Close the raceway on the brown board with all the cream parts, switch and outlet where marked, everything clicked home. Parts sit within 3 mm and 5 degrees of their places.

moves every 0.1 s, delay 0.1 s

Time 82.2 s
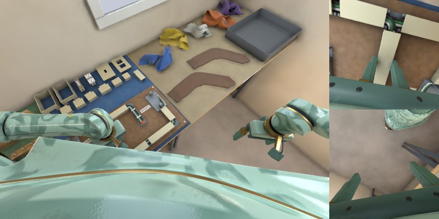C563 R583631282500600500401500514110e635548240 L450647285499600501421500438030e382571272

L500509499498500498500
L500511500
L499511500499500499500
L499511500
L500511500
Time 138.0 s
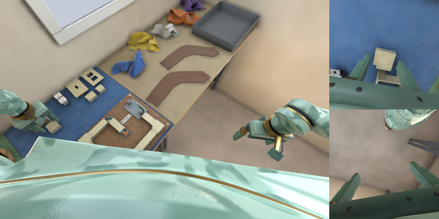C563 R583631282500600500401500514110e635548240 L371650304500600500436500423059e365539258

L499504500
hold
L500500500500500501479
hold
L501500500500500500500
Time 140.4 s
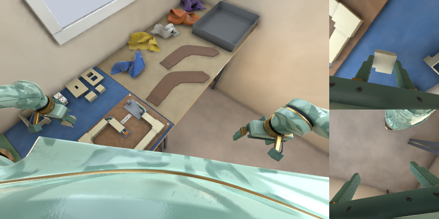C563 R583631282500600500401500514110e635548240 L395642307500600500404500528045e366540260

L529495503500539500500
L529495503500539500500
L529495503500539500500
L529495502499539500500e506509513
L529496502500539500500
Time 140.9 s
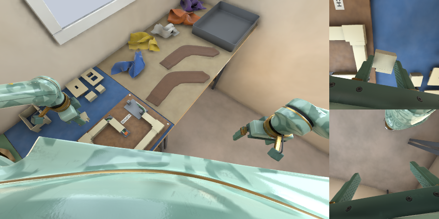C563 R583631282500600500401500514110e635548240 L411639308500600500446500584045e368546264

L529498503500539500500
L529500503500539500500
L529501503500539500500
L528503503500539500500
L526504502500535500500
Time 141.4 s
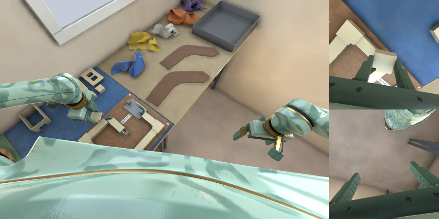C563 R583631282500600500401500514110e635548240 L426638310500600500516500599045e373552272

L522505502500530500500
L517508502500523500500
L512509501500517499500
L507506500500509499500
hold
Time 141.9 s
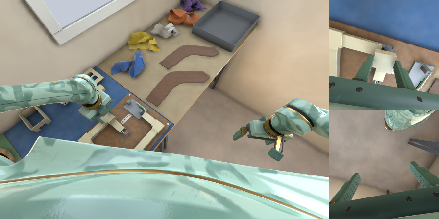C563 R583631282500600500401500514110e635548240 L436642311500600500562500579045e378559277

hold
hold
L494502503500500500500
L489504506499501500500
L491506504
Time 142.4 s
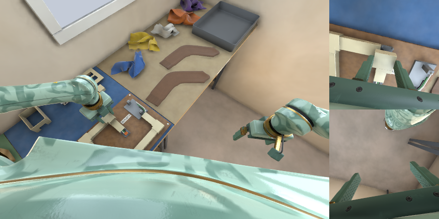C563 R583631282500600500401500514110e635548240 L435643312500600500564500577045e378560277

L496508501
L500509500
L500510500
L500510499
L500510499
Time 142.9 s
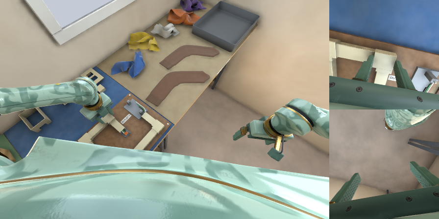C563 R583631282500600500401500514110e635548240 L434648313501600499564500577045e379561277

L500509499
L499511499
L499512499
L499511499
L499505499
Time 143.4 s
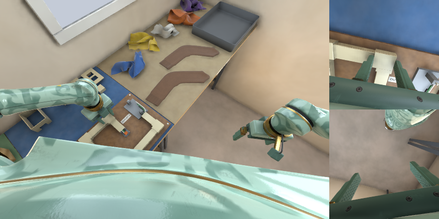C563 R583631283500600500401500514110e634548241 L434649314501600500564499577045e379562278

L499500499
L500498499
hold
hold
hold
L500499499499500500512
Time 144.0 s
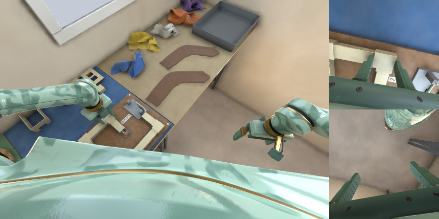C563 R583631282500600500401500514110e635548240 L434649313501600500564500577045e379562277

hold
hold
L500498500
L499495500
L499491502500498500500
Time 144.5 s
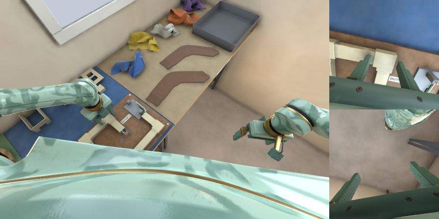C563 R583631282500600500401500514110e635548240 L434648313501600499564500577057e379562277

L496488510500489500500
L492487520500479500492
L487490530500471500500
L485494535500466500500
L484497537500463500500
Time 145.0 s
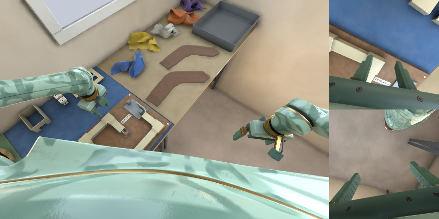C563 R583631282500600500401500514110e635548240 L430643322501600499536500593049e379559278

L484498537500463501500
L484499537501463501500
L484500537501463501500
L484501537500463500500
L484501536500464500500
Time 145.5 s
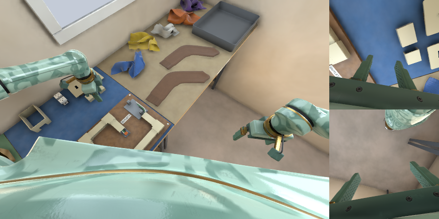C563 R583631282500600500401500514110e635548240 L422643342500600500468500595049e384560285

L486503532501468501500
L488505528501472501500e516501515
L490508521501479501500
L493508515500485501500
L496506507500492500500
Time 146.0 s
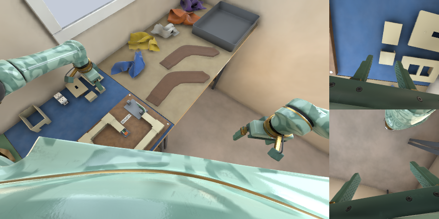C563 R583631282500600500401500514110e635548240 L415645357500600500426500567049e393562293

L499502502
hold
hold
hold
L500507500
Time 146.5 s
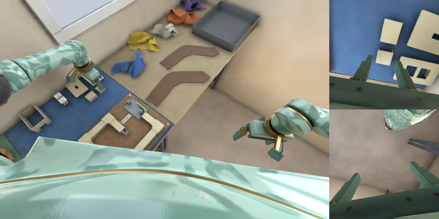C563 R583631282500600500401500514110e635548240 L415646358500600500423500564049e395563294

L500514500
L501516500
L500513500
L500509500
L500505499501500501481
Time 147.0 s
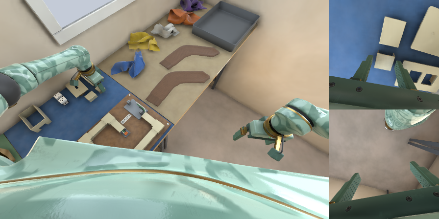C563 R583631282500600500401500514110e635548240 L415653358500600500423501564049e398566295

L500502500
L500500500500500500500
hold
hold
L500500500500500500490
hold
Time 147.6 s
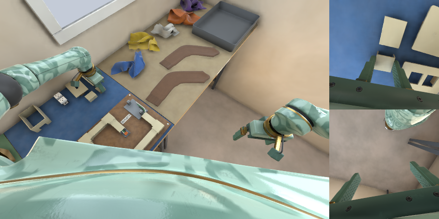C563 R583631282500600500401500514110e635548240 L415654358500600500423500564037e399567295

hold
L500496500
L501491498
L507481489
L515475477
L524475464
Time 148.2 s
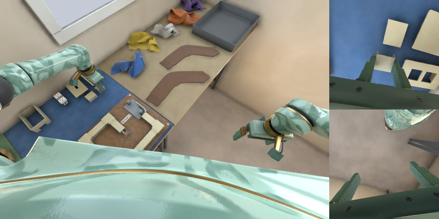C563 R583631282500600500401500514110e635548240 L417648355500600500423499564037e395565293

L531480454
L535486449
L537490447
L537494446
L537497446
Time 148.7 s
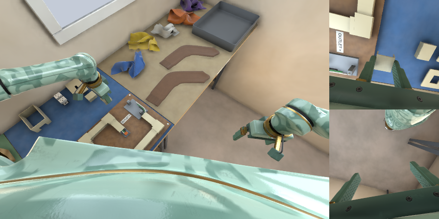C563 R583631282500600500401500514110e635548240 L433640331499600501423499564037e384560285

L537499446
L537500446
L537500447
L537500447
L537500447
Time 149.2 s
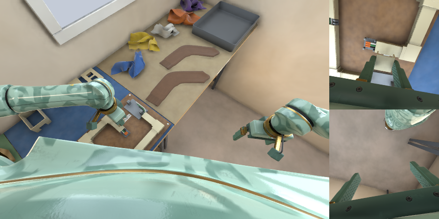C563 R583631282500600500401500514110e635548240 L452640303499600500423499564037e385565283

L536500448
L532503453
L528506461
L520509472
L512511481
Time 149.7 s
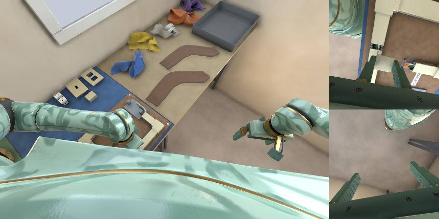C563 R583631282500600500401500514110e635548240 L469641279499600500423500564037e396577284

L505508490
L501503496
hold
hold
L495502495
